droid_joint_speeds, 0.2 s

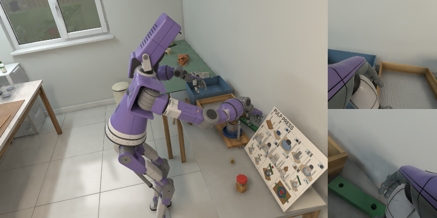R joints 82 14 -62 53 40 -52 25, 678 -67 42, 0 0 -100, 97 24 0, 46, tips 15 16 124, 24 77 125, 6 77 125, -10 40 66. L joints 4 60 10 122 57 -44 58, 454 284 142, 22 -60 -77, -94 -34 0, 27, tips 15 -18 124, 15 -76 126, 6 -43 74, -10 -40 66. Torso joints 457. Base. Camera 33 -1211 998, 7 84 -54, 98 -16 -12

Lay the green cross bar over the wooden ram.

[-0.08, -0.16, -0.01, -0.33, -0.04, 0.24, -0.08, 0.52, 0.000, 0.000, 0.000, 0.000, 0.000, 0.000, 0.000, 0.000, 0.000, 0.000, 0.000, 0.000, 0.00, 0.00, 0.00, 0.00, 0.00, 0.00, 0.00, 0.72, 0.000, 0.000, 0.000, 0.000, 0.000, 0.000, 0.000, 0.000, 0.000, 0.000, 0.000, 0.000, 0.000, 0.000, 0.000, 0.00]
